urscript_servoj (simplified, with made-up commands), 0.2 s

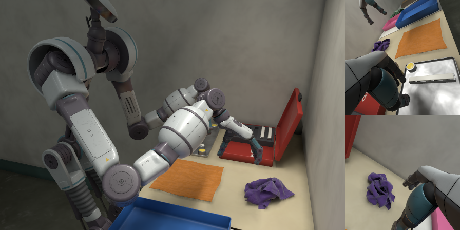R joints 65 25 -51 113 23 -98 55, 695 -16 211, 0 0 -100, 100 0 0, 119, tips 21 -14 152, 30 130 154, 6 130 155. L joints 19 14 34 118 57 -115 -64, 456 413 91, 2 -1 -100, -50 86 -2, 32, tips 21 -32 153, 30 -84 154, 5 -85 154. Torso joints 511. Base. Camera 785 -1063 802, -30 87 -38, 94 33 0
right: servoj([1.1340, 0.4399, -0.8824, 1.9658, 0.4078, -1.7109, 0.9564])
right: rq_move(0)
right: set_thumb([0.021, -0.014, 0.152])
right: set_index([0.030, 0.130, 0.154])
right: set_middle([0.006, 0.130, 0.155])
left: servoj([0.3272, 0.2524, 0.5944, 2.0642, 1.0016, -2.0033, -1.1125])
left: rq_move(186)
left: set_thumb([0.021, -0.032, 0.153])
left: set_index([0.030, -0.084, 0.154])
left: set_middle([0.005, -0.085, 0.154])
set_torso([0.511])
set_base([0.000, 0.000, 0.0000])

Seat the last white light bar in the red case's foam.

right: servoj([1.1359, 0.4396, -0.8820, 1.9671, 0.4075, -1.7126, 0.9565])
left: servoj([0.2714, 0.3162, 0.5282, 2.0703, 1.1244, -1.9937, -1.1558])
left: set_thumb([0.022, -0.031, 0.153])
left: set_index([0.029, -0.084, 0.154])
